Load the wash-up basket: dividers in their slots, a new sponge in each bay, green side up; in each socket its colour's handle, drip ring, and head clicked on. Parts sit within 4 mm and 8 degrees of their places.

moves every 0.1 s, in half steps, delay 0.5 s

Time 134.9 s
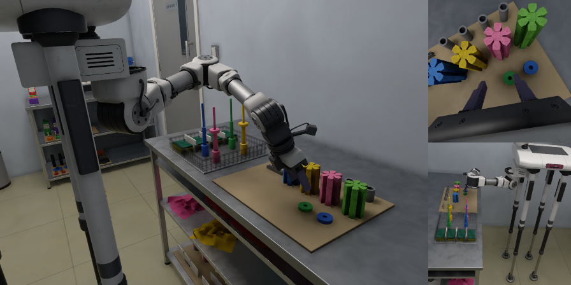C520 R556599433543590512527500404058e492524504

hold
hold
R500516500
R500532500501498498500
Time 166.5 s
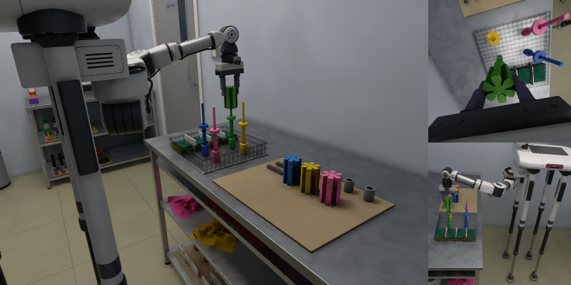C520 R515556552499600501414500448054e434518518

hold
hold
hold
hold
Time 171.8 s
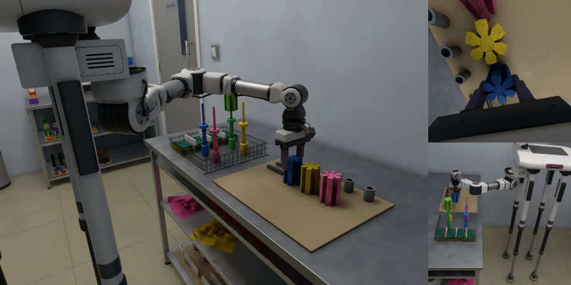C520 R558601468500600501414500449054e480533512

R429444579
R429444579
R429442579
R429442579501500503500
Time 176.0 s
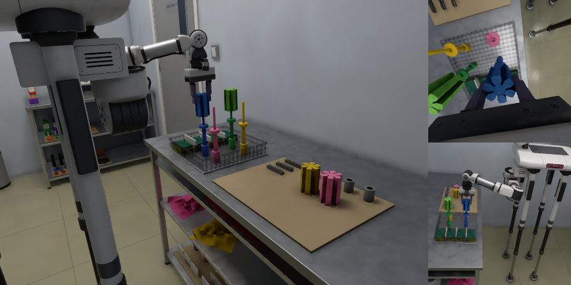C520 R485558534500600501414501448054e401519509

R501506503
R501492503
R500484500
R500482500
R500490500
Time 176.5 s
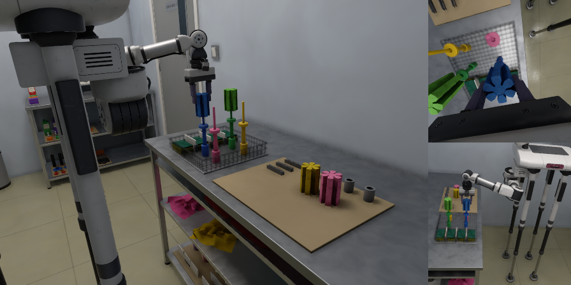C520 R485558534500600501414501448053e401519509

hold
hold
R500508500
R500518500500500500525
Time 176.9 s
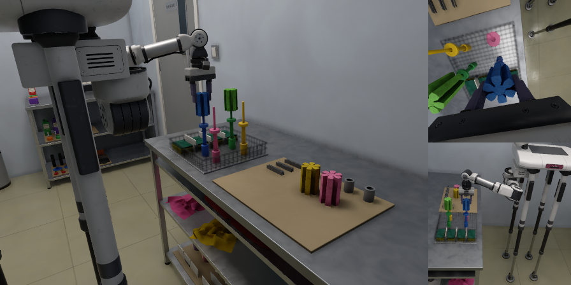C520 R485557535500600500414500448053e401518509

R500518500
hold
hold
hold
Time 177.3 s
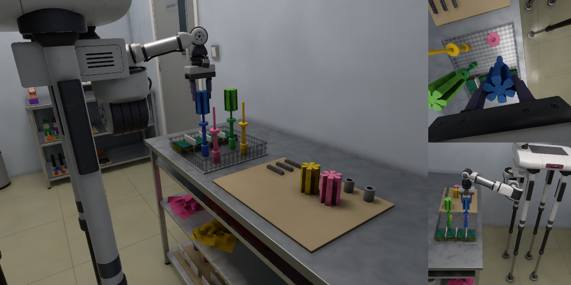C520 R485556535500600500414500448053e402517509

hold
hold
hold
R500478500
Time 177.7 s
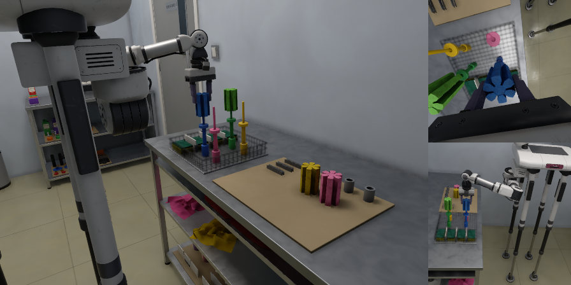C520 R486558535500600500414500448055e401518509

R503456497
R519438480
R539442460
R561472439
R574508425
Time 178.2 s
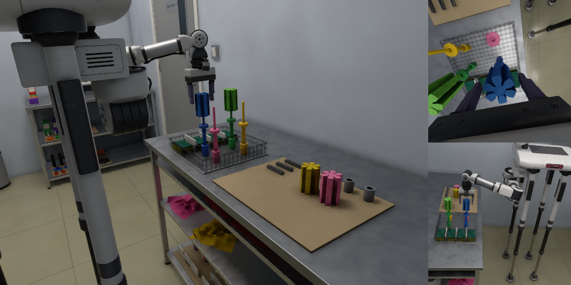C520 R485558535500600500414500448078e401518509

R580530419
R581534417
R581534417
R581534417
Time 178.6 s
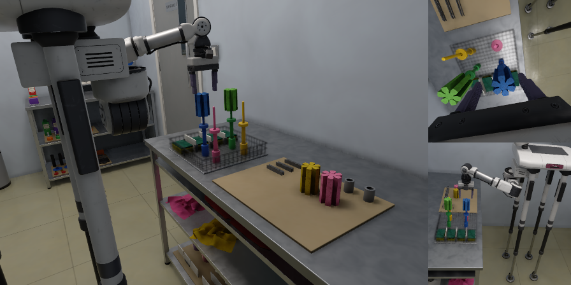C520 R490547530500600501414500448078e405513509

R581536417
R580536419
R580538419
R580538421
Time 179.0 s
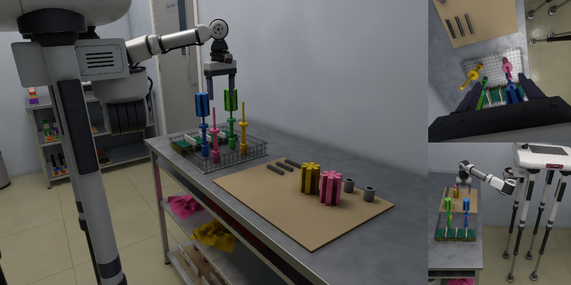C520 R504551516499600501414500448078e416510513

R580540421
R580540421
R578542420
R578544420
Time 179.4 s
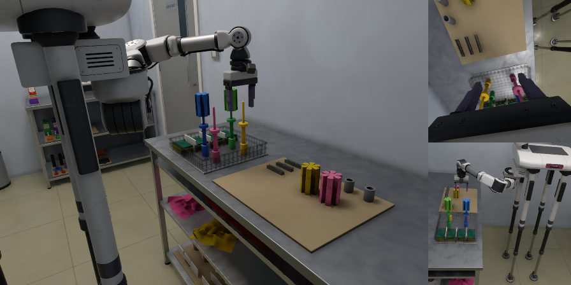C520 R522559497499600501414500448078e433509516

R577546422
R578546420
R580544421
R577544422
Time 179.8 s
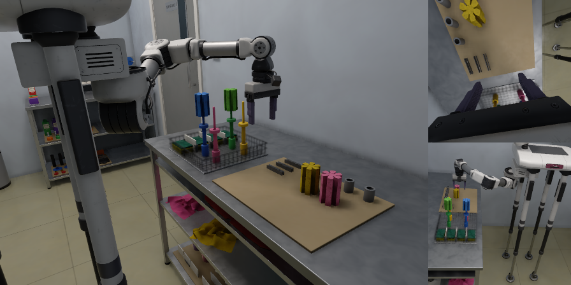C520 R538567481499600501414500448078e453510516

R569542431
R555540443
R535536465
R518532484
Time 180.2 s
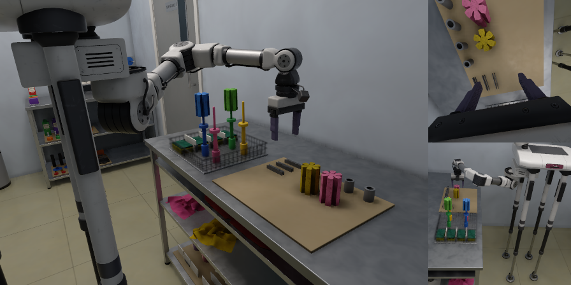C520 R554576465499600501414500448078e474512511

R506520496
hold
R500500500
hold
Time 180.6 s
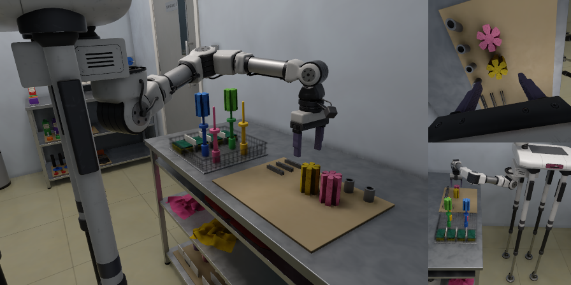C520 R567585452499600501414500448078e491517503

hold
hold
R500516500500502500500
R500534500
R499552502500502500500
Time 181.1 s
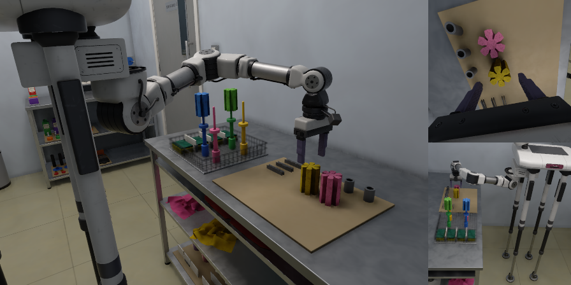C520 R568588451499600501414500448078e494519501

R499556502
R500550500
R500536500501500498463
R500520500
R499510502500500500500
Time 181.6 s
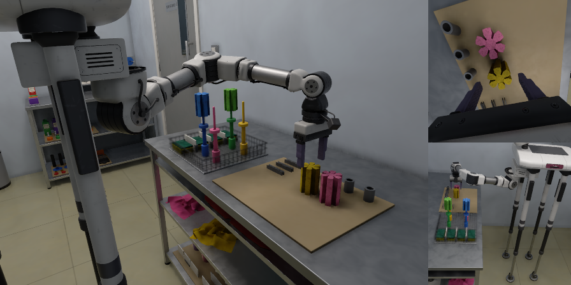C520 R568593451499600501414500449078e495521502

hold
hold
hold
hold
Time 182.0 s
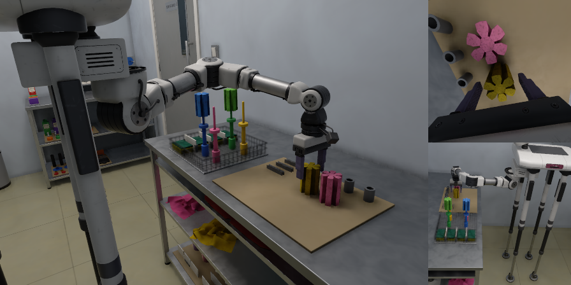C520 R568602451500600501414501450078e495526502

hold
R500478500
R496454505
R483430525
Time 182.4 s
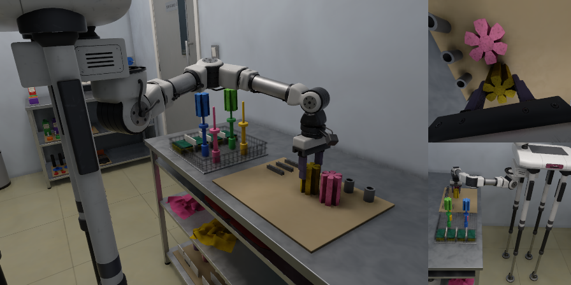C520 R568602452500600501414500450054e495526502

R470422546
R456424568
R446434579
R442442584
R442442584
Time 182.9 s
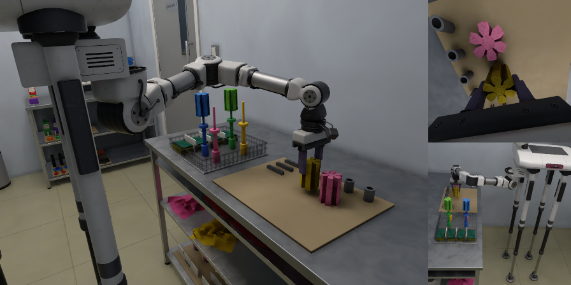C520 R567597452500600501414501450053e495524502

R444442585
R443442587
R443442587499500502500
R442442584
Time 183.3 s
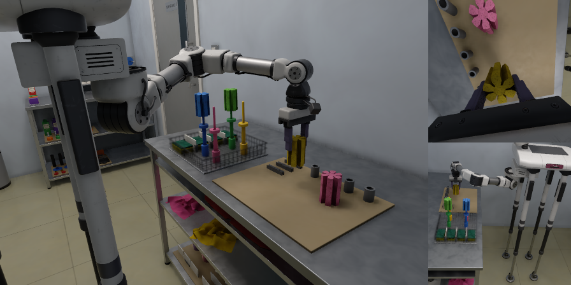C520 R558582466500600501414501450053e482516508

R442442584
R444442585
R444442585
R444442585
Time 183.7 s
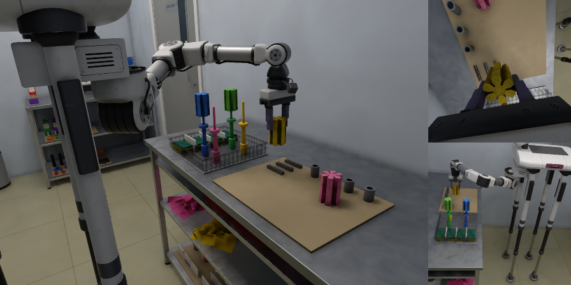C520 R547570483500600501414501450053e464511514

R444442585
R444442585
R446444581
R451450575
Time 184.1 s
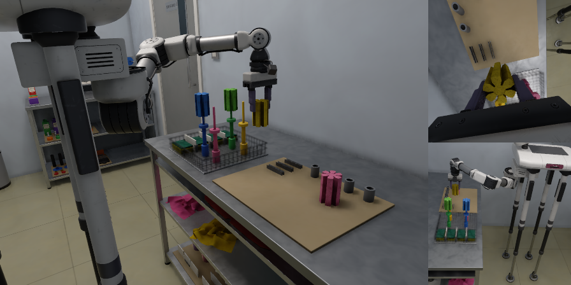C520 R535559500500600500414500450053e449508515

R461462560
R471476542501498503500
R483494525
R489510515
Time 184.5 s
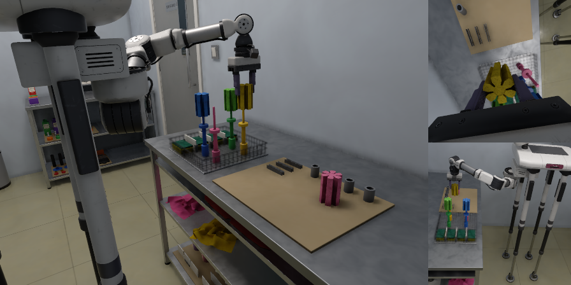C520 R524547517500600500414500450053e437506515

R497512507
hold
hold
hold
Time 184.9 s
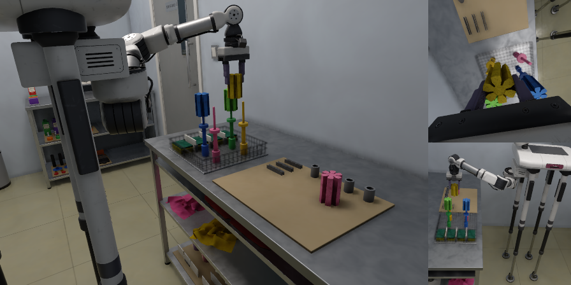C520 R517540527499600500414499449053e432504514

hold
R515502506
R531504513501500498500
R544506519
R546508520503500499500
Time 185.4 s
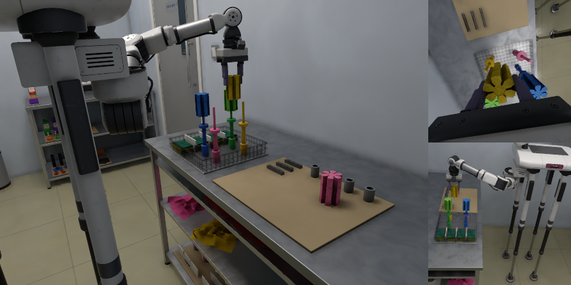C520 R516542529499600500414499449053e431505514

R533512514
R518518508
R505524504
R502528501
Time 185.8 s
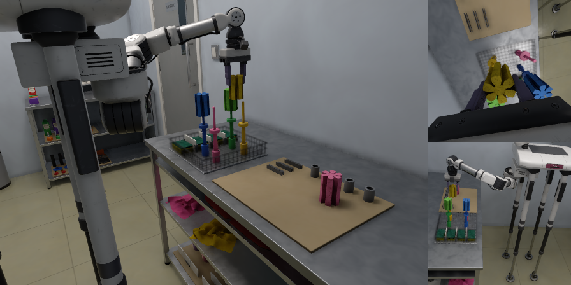C520 R520542531499600500414499449053e433505514

R500536500
R500544500
R499548502
R499546502
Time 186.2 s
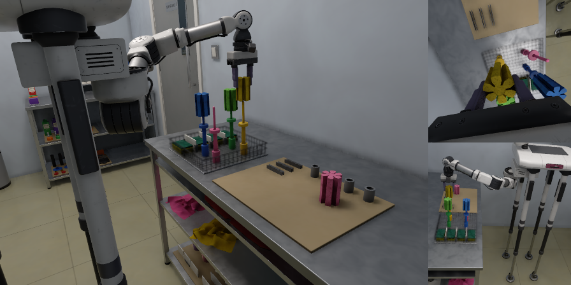C520 R526545533499600501414500449053e440506515

R499544502
R501546503
R502540501
R500534500e497508503
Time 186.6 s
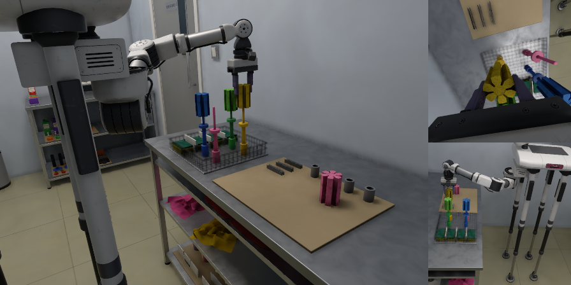C520 R526552533499600501414500449053e439510516

R499536502
hold
hold
hold
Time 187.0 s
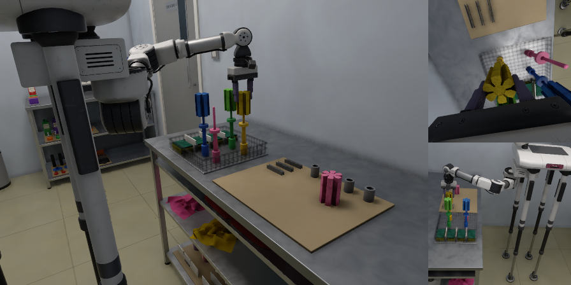C520 R526558533500600501414500449054e438513517

R501520503
R501504503
R501492503
R502482501
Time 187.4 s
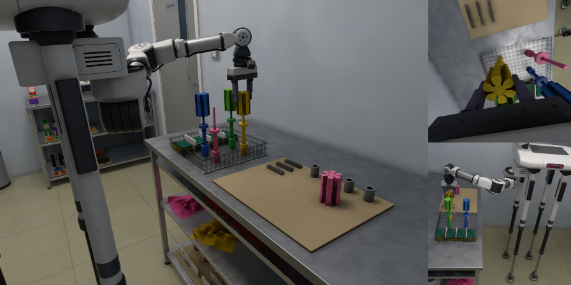C520 R526558533500600502414501449053e438512517

R501480498
hold
hold
hold
R500510500
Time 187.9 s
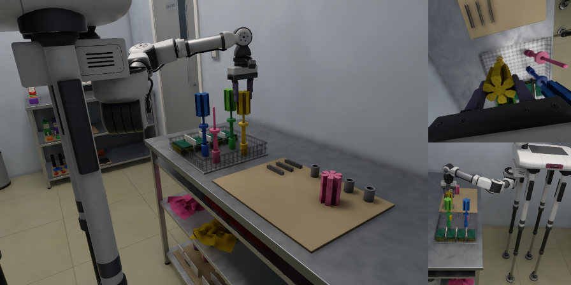C520 R526558533499600501414500449053e438512517

R500518500500500500525
R499518502
hold
hold
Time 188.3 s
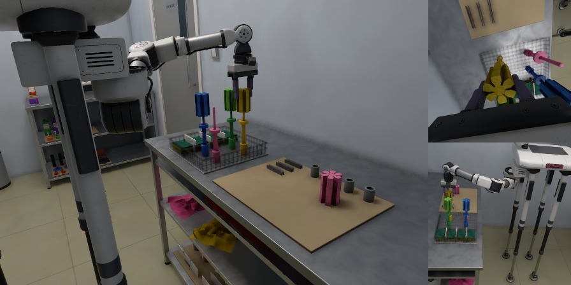C520 R526556533499600501414500449053e438511517

hold
hold
hold
hold
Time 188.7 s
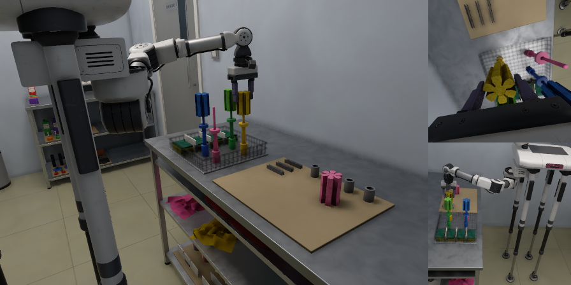C520 R526558533499600501414500449069e438512517

R501480498
R502458494
R512440477
R523444456
R536474431
R545512415
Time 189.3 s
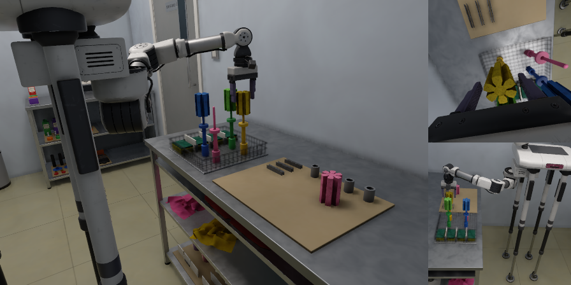C520 R526558533499600501414500449078e438512517

R549538406
R552542405
R550540404
R549540406
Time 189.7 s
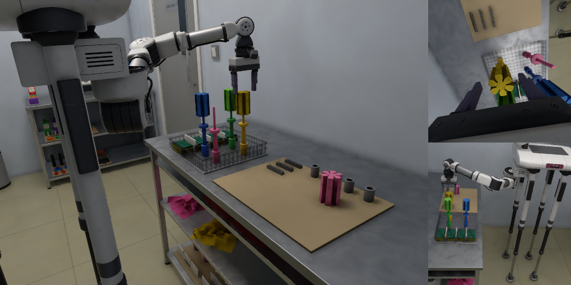C520 R527550531499600501414500449078e441507515

R549540406
R551540406
R552540405
R552540405
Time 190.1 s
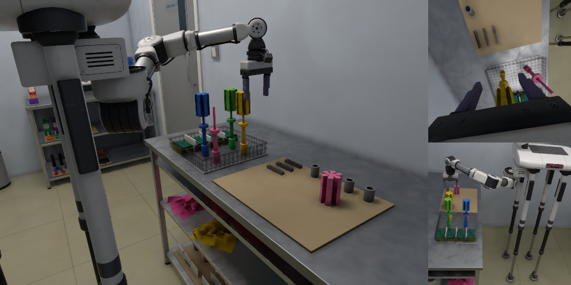C520 R537553512499600502414500449078e449507515

R550540404
R549540406
R549540406
R551538406
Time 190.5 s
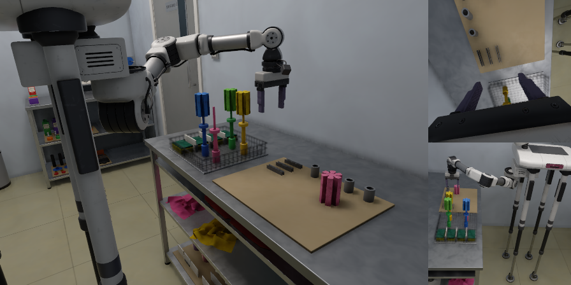C520 R547561493499600502414500449078e461508514

R551538406
R549540406
R549540406
R550538408
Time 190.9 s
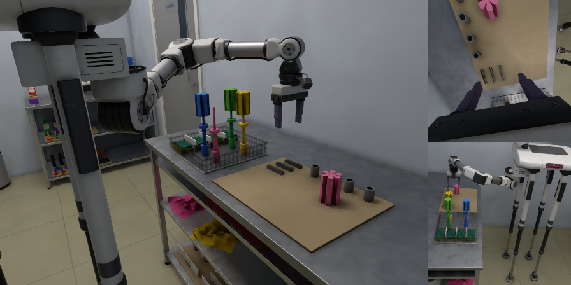C520 R556568476499600502414500449078e476510509

R544536419
R535536434
R522532459
R510530481
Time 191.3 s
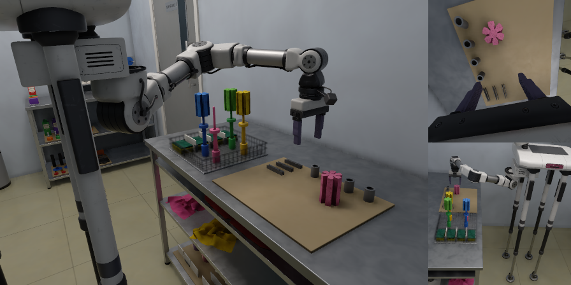C520 R567577455499600502414500449078e492513501

R502520494
hold
hold
hold
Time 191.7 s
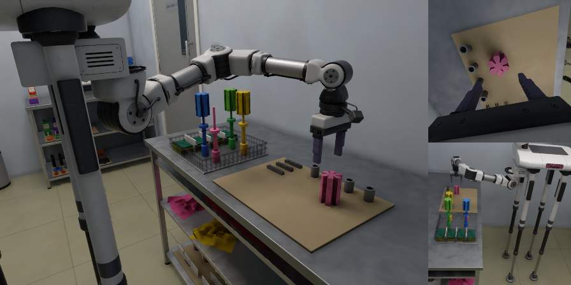C520 R576585438499600502414500449078e505518491

hold
R501516498497502501500
R501534498
R501552498
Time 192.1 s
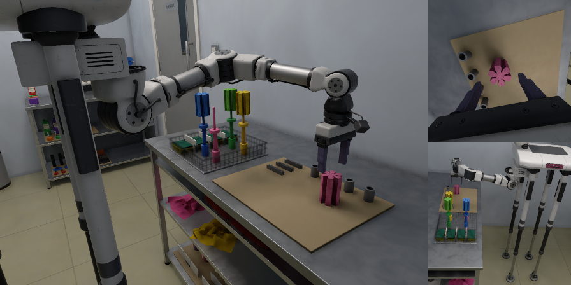C520 R578589436499600502414500449078e507520490

R498556499498500499500
R498548499
R499536502500500500463
R500520500
R500510500
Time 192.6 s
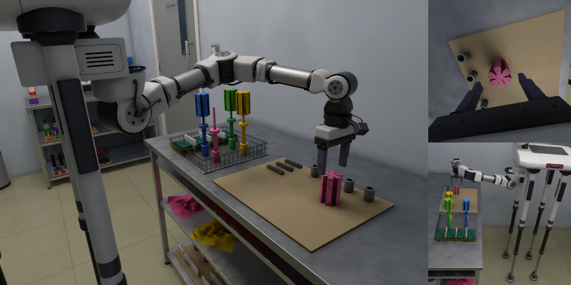C520 R578592436499600501414499450078e507522490

hold
hold
hold
hold
